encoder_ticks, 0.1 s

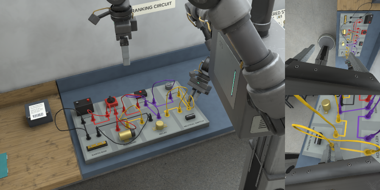R joints 5 78 -117 121 55 -8 31, 141 -384 71, 54 35 -77, 55 -83 0, 13. L joints 153 -16 -129 81 -31 67 -157, 450 -80 590, 0 0 -100, 0 -100 0, 110. Torso joints 933. Base. Camera 470 828 1135, -6 -78 -63, -99 12 -5
2105,2933,722,3425,2670,1955,2406,13,3788,1867,577,2966,1695,2815,260,110,933,0,0,2048

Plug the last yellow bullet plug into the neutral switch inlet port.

2105,2929,723,3414,2669,1957,2413,0,3787,1867,577,2966,1695,2815,259,110,932,0,0,2048
